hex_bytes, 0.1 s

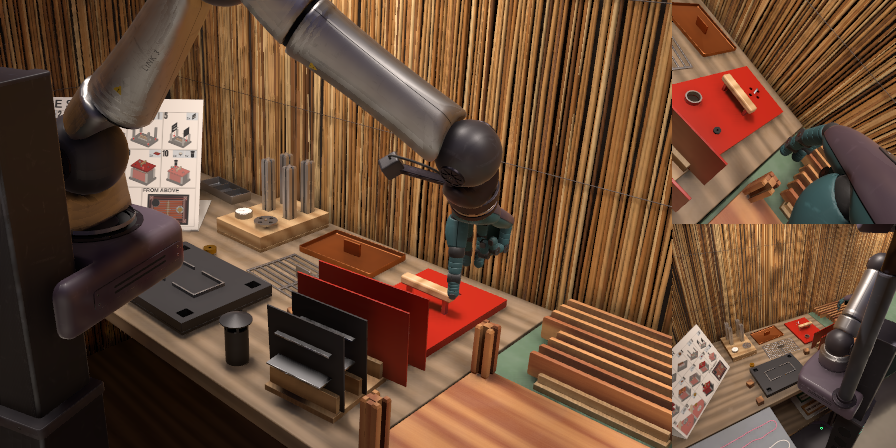R 187 450 906, 0 100 0, 40 0 92, 91, tips 15 -7 124, 24 98 126, 6 101 125, -10 40 66, -21 39 60. Base. Camera 654, 1 39 92, 100 -2 0

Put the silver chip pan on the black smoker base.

8C38BE7F97EB7EC7A24368008447FE7FF7DD8038007C5800800800800800800800800800800
